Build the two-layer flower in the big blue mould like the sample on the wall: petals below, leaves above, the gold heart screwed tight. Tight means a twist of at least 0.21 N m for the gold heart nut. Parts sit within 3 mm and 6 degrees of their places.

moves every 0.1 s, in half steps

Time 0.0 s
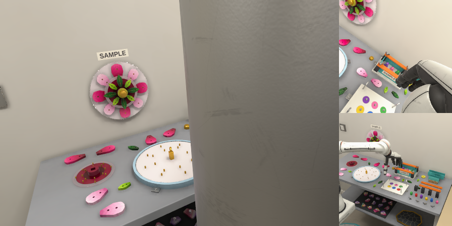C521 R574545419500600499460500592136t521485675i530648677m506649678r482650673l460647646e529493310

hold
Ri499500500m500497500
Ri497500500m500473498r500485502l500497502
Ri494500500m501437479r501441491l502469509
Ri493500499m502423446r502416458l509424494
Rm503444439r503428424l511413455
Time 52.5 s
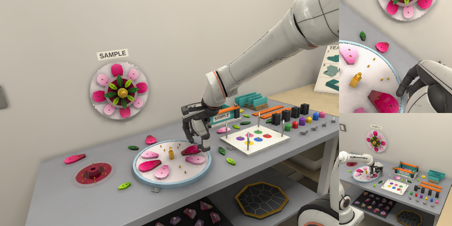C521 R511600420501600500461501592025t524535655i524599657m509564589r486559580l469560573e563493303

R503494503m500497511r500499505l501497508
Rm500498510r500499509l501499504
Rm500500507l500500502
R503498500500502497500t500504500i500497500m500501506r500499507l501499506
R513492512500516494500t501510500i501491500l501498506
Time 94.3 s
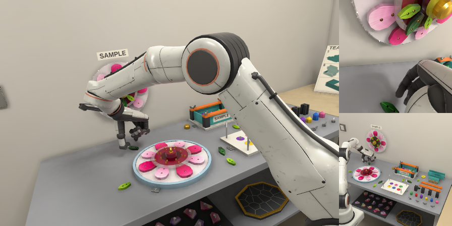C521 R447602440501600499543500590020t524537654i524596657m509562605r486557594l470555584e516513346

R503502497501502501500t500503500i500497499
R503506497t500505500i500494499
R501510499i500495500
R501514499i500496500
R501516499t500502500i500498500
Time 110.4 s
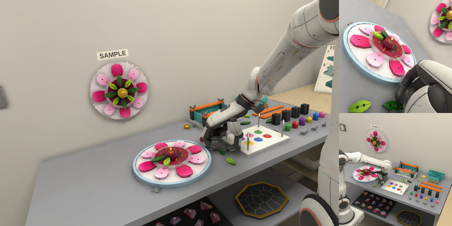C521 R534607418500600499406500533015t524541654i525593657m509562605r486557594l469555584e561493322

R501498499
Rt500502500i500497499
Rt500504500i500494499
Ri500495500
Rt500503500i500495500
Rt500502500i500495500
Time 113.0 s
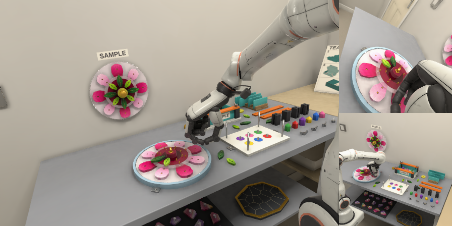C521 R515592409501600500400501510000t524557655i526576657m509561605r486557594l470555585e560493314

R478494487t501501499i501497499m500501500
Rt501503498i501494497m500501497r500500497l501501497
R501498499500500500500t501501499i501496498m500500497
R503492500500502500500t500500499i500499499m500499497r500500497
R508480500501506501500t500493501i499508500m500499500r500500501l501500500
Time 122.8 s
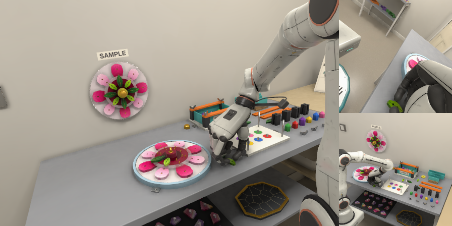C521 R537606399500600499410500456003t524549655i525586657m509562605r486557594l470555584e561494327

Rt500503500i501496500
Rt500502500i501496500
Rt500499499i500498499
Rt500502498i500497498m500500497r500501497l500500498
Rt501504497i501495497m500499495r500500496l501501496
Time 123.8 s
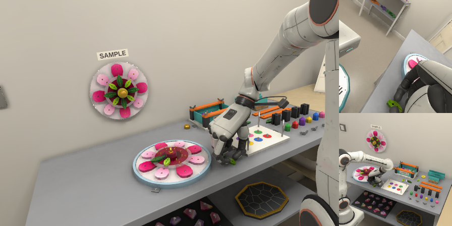C521 R537606399500600499410500456002t525549655i526584657m509561596r486557586l470557578e561494327

Rm500500496r500501496l500501497
hold
R499490499m500501496r499501497l500501497
R493474501500502500500
R475460509500512500500r499502498l500501498
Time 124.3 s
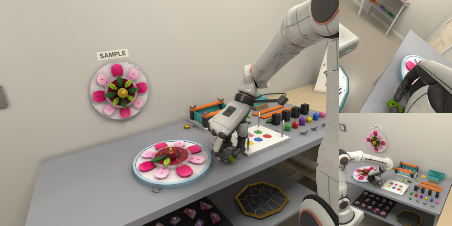C521 R535602400500600499409500458003t525549655i526584657m509562591r486558581l469559573e561494326

R449450521500524500500m500502498r500502498
R425450533500536500500
R407458540501546501500
R397470544501552501500
R393480545503556503500
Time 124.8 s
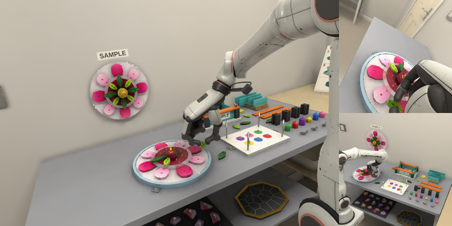C521 R512592410502600497400502497004t525549655i526584657m509564589r486560580l469559573e559493321

R394490544505554503500
R403498541505550503500
R423508534505538503500
R449516521505524503500
R474514510504514504500
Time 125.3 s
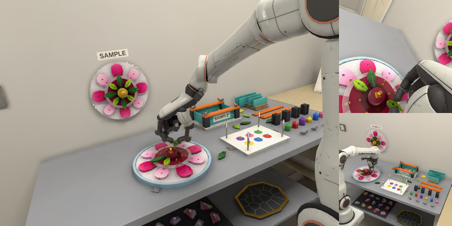C521 R491594418502600498405503531004t525549655i526584657m509564589r486560580l469559573e556494322

R491506502504506504500
hold
hold
hold
R503506500500496500500
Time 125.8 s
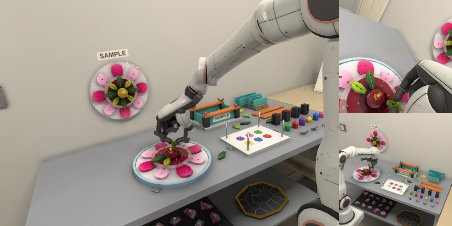C521 R490595419500600499406501533004t525549655i526584657m509564589r486560580l469559573e556494322

R503512503500494500500
R503514503500496500500
R501512499
R501510499
R501506499
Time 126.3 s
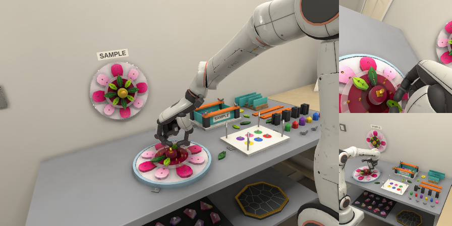C521 R491598419501600499405501530004t525549655i526584657m509564589r486560580l469559573e556494324

R503502497500502500500
R503500497500506500500
hold
hold
Rt501505498i501496498r500501499
Rt500502499i500498499
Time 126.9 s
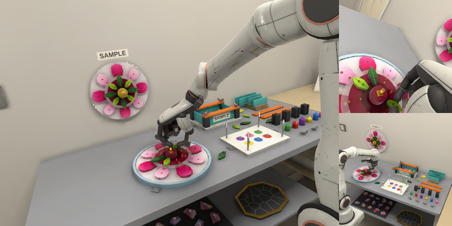C521 R491599419501600499405501533004t525549655i526584657m509564589r486560580l469559573e556494324

R501496499t500499500i500501500r500499500
R504494499t500498500i500502500r500499500
R513484496500504500500t500497500i500503500
R527476494501508501500t500495500i499505500m500499505r500499502l500499502
R560476486501516501500m500498510r500498509l500499505
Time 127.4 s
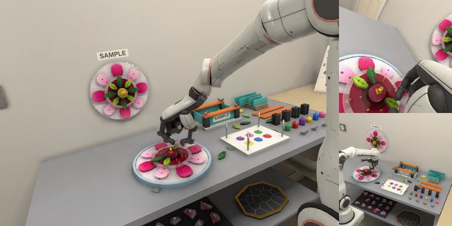C521 R495595418500600499407500537009t525545655i525588657m509563592r486559581l469559574e557493320

R590484478500524500500m500497511l500498506
R609496475500532500500i500501500m500499510r500499505
R616508474499534499500m500500503r500500503l501497505
R612522475497532497500m500500503r500500503l501498504
R599530479499528496500m500500503l501498504
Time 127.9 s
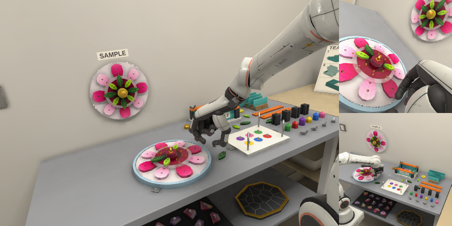C521 R524597412499600500422499562011t525543655i525590657m509561603r486557590l469555582e561493302

R570534485499520496500r499500503l501500503
R540530491499510496500r499500503
R517520495
Rr500500501
hold
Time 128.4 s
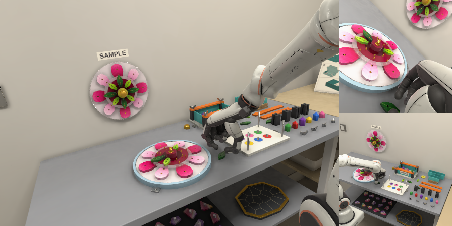C521 R532602410500600499426501568011t525543655i525590657m509561605r486557593l470555584e561493299

R501498501500500500500
hold
hold
R500512500
R499524499
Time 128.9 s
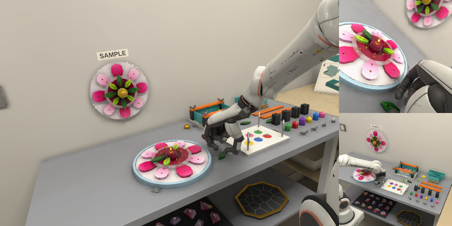C521 R532604410500600499426501568011t525543655i525590657m509561605r486557593l470555584e561493299

R499524499500502500500
R501514499
R501506499
hold
hold
Rt500503500i500497500
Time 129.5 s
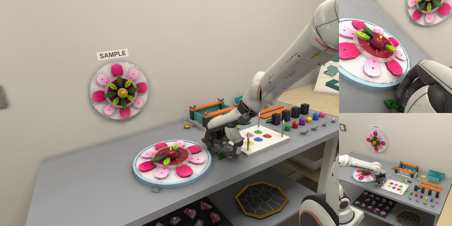C521 R532607410500600499427500568011t525543655i525590657m509561605r486557593l470555584e561493301

Rt500505500i501495500
hold
Rt500503500i501495500
Rt500498500i500498500
Rt500499499i500498499m500501500
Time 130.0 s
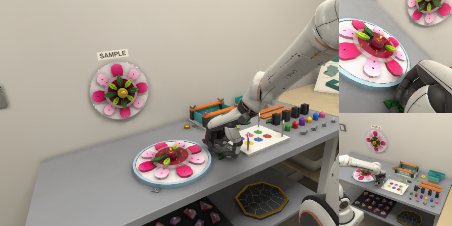C521 R532607410500600499427500568005t525547655i526585657m509561605r486557593l470555584e561493301

Rt500502498i500496498m500500496r500500497l500501497
Rt501506498i501494497m500499495r500500496l501500496
Rm500500495r500500496l501501496
Rt500507498m500500495r500500496l501501496
R500498500m500500495r500500496
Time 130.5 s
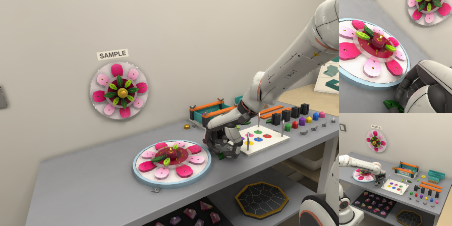C521 R532607410500600499427500568005t525546655i526584657m509561598r486557588l470557579e561493301

Rm500500496r500501496l500501497
Rm500500496r500501496l500501497
Rm500500496r500501496l500501497
hold
R500496500m500501497r500501496l500501497
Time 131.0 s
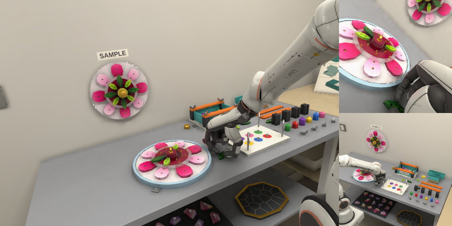C521 R532606410500600499427500568005t524546655i526584657m509561592r486558583l469558575e561493301

R499482499500498500500
R490468495500492500500
R469456490500478500500m500502498r499502499l500501499
R450450483500464500500
R437456481500454500500
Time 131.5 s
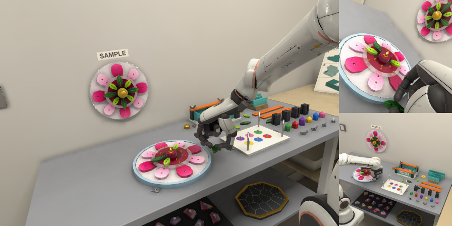C521 R524596408501600500414500552006t524546655i526584657m509564589r486560580l469560572e561493298

R432468478499448501500
R429480478497446500500
R428484476499446501500
R428490476497446503500
R428496476497446503500
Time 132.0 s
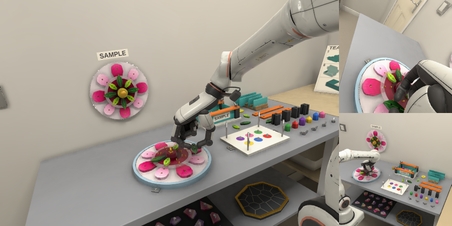C521 R505591401501600500400501503006t524546655i526584657m509564589r485560580l469560572e561493308

R432502478497448503500
R439508480497454503500
R454514485497468503500
R471518491499482501500
R488512495500492503500
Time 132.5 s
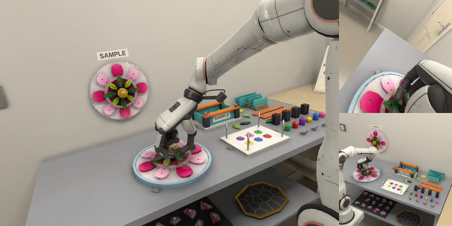C521 R492594397501600500404501472006t524547655i526584657m509564589r485560580l469560572e557493320

hold
R501498499499500501500
hold
hold
R501506499500502500500
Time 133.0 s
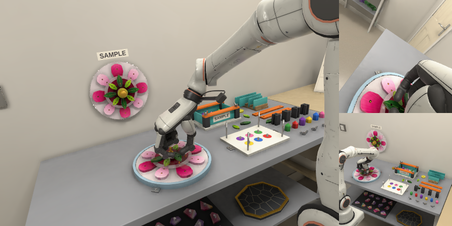C521 R492595397501600499404500472006t524547655i526584657m509564589r485560580l469560572e556493321

R501512499500504500500
R501514499500504500500
R501512499
R501510499
R501508499
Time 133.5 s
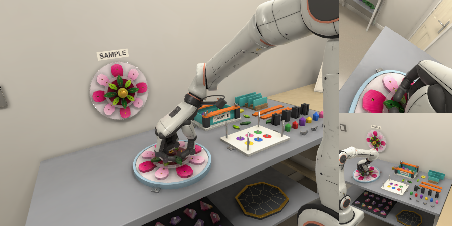C521 R492598397501600499404501474006t524546655i526584657m509564589r485560580l469560572e556494322

hold
hold
hold
Rt501504498i500497499
R501496499t500499500i500499500
Ri500501500
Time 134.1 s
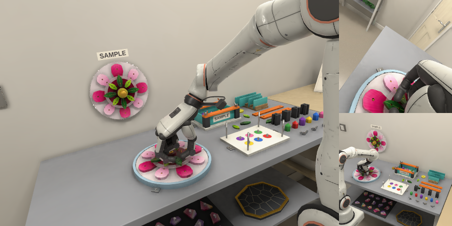C521 R492599396501600499404501474007t524546655i525585657m509564589r485560580l469560572e556494322

R501494501t500498500i500502500
R503482503t500497500i500503500
R505468509501506501500t500498500i499504500m500498507r500499502l501497504
R516456526501522501500m500497510r500497509l500498504
R526454544500538500500m500498512r500499507l500498506
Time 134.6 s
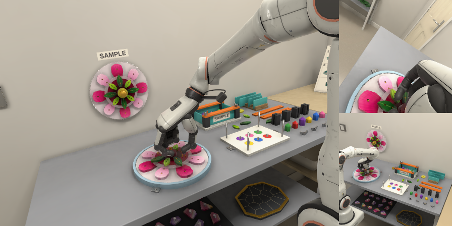C521 R493592400500600500402500481010t524544655i525589657m509562595r486559583l469557575e557493319

R531460553499548501500m499500509r500499504l501499504
R535472554500554500500t500501500m500500503r500500503l502497505
R535482554501556499500m500500503l502498504
R535488552501556499500m500500503r500501504l501499505
R538492552503556500500r500500503l500500502
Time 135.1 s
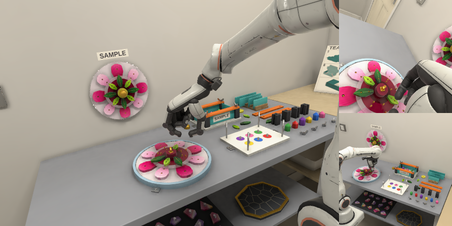C521 R502585415500600498405501531010t524544655i525590657m509561604r486558590l470555582e560493314

R537494550503556500500r500500503l500500502
R538496549503556497500r500499502l500501501
R540498548503556497500
R540500545504556499500r500499501
R540502545504556499500
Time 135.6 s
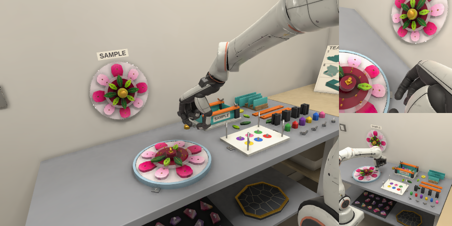C521 R512585428500600498434501575010t524544655i525590657m509561605r486557593l469556584e560493311

R540504545503556497500
R540504542503554497500
R540504539503552497500
R542506538503550497500
R542508538502552496500
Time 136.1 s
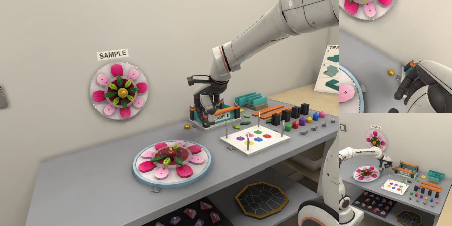C521 R523586440499600499480501598010t524544655i525590657m509561605r486557594l469556584e560493313

R543510536500552497500
R546510537502554496500
R550512538502556496500
R549512537502556496500
R550514535500556497500
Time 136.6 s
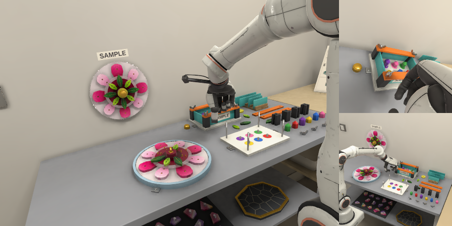C521 R536589451499600499531502595010t524544655i525590657m509561605r486557594l470556584e557494322

R553516536500556497500
R553520533502556496500
R555522531502556496500
R558524532499556496500
R559526530497554497500
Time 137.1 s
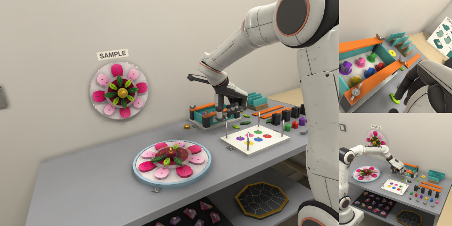C521 R549593459499600500572501569010t524544655i525590657m509561605r486557594l470556584e554498339

R554530527500550497500
R546534521500538497500
R532534512500524497500
R518524505500512497500
hold
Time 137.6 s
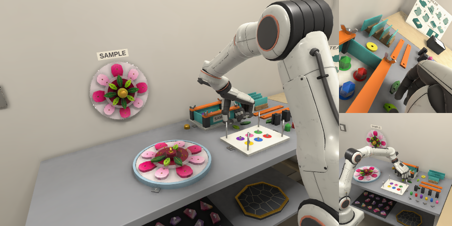C521 R561602466500600499592500539010t524544655i525590657m509561605r486557594l470556584e552504352

hold
R500498497500500500500
hold
R501502499
R500512497
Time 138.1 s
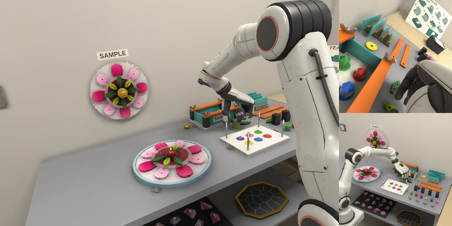C521 R561603466500600499592500539010t524544655i525590657m509561605r486557594l470556584e552504352

R500522497500502500500
R500520497
R500512497
R500504497
hold
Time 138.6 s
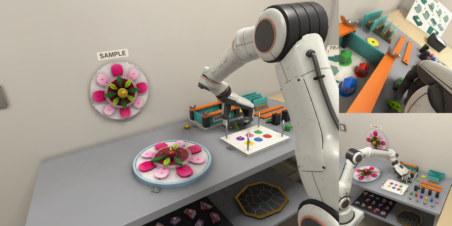C521 R561607465500600499592500538010t524544655i525590657m509561605r486557594l470556584e552505354

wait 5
Rt500503500i500496500
Rt500505500i501495500
Ri501494500
Rt500503500i501494500
Rt500502500i500494500
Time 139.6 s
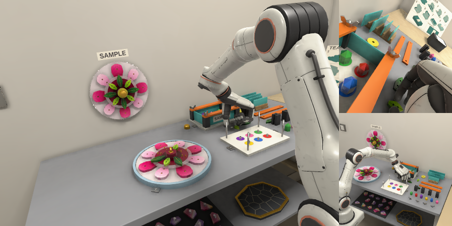C521 R561607465500600499592500538003t524549655i526585657m509561605r486557594l470556584e552505354

Rt500499499i500499499
R500498497t500502498i500497498m500501498r500500498l501500499
Rt501504497i501496497m500500495r500500496l501500496
Rt501505497i501495497r500500496
R501496499t501507497i501494497m500500495r500500496l501501496
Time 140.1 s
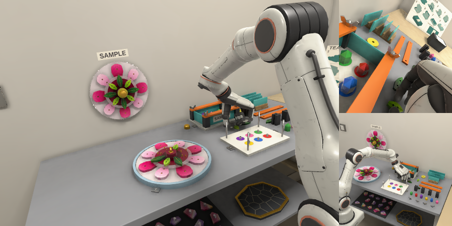C521 R561607465500600499592500538003t524548654i526583657m509562601r486557590l470556581e552504354

Rm500500495r500500496l501501496
Rt501506498i501495498r500501496
Rt500504499i500496499m500500496r500501496l500501497
Rt500503499i500497499m500501496r500501497l500501497
Rr499502498
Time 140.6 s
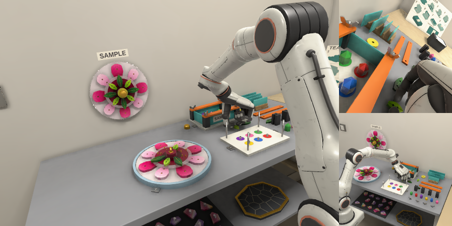C521 R561607465500600499592500538003t524548655i525583657m509562594r486558585l470558576e552504354

R499494496m500501500l500500499
R492480494500498500500l500500501
R481468490500496500500
R454460479500490500500
R428458465500484500500
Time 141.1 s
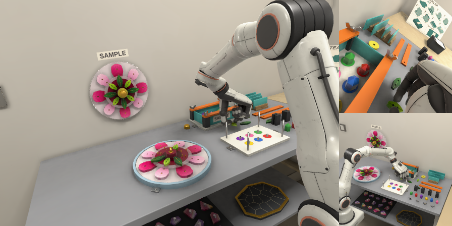C521 R556601463500600499591500542004t524548655i525583657m509563594r485559584l469558576e551502349

R412462453500478500500i501496498
R404470444500474500500t500504498m500500499r500501499l501500499
R404478438499474501500t500505498i501495498m500500498r500501498l501500498
R406482431499472501500t500506498m500501497r500501497l500501497
R411486424499472501500i501494497m500501497r500501497
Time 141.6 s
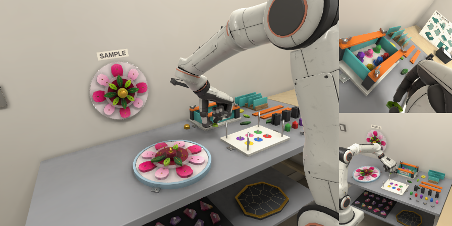C521 R531593447501600500578499562004t524548655i526583657m509563592r486560582l469558574e549496334

R415488420499472501500t501507497m500501497r500501497l500501498
R421492415497472503500r500501498
R424494409497472503500
R429498405497472503500
R434502406497472503500
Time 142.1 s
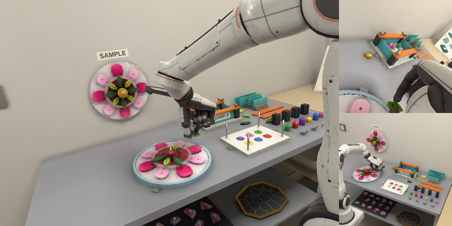C521 R509591424502600501559499580004t524548655i526583657m509564589r486561580l469559572e555493317

R444506408497474503500
R454510415497480503500
R469514439497486503500
R482516462496492501500
R494510484
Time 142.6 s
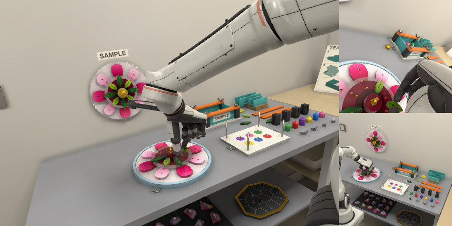C521 R499593405501600501545499589004t524548655i526583657m509564589r486561580l469559572e561493310

hold
hold
hold
hold
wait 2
R501500501
